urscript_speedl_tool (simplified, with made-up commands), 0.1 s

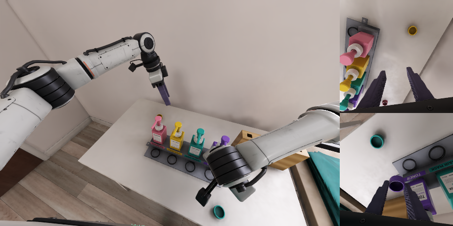R 205 460 138, 37 91 21, -51 1 86, 38. L -13 352 455, 30 95 3, -9 0 100, 52. Base. Camera 587, 0 70 71, 100 0 0

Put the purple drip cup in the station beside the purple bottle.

right: speedl(in_tool([0.074, 0.099, 0.205, -0.28, -0.01, -0.51]), a=5)
right: rq_move(184)
left: speedl(in_tool([0.096, 0.184, 0.081, -0.57, -0.25, -1.49]), a=5)
left: rq_move(147)
set_base([0.000, 0.000, 0.00])
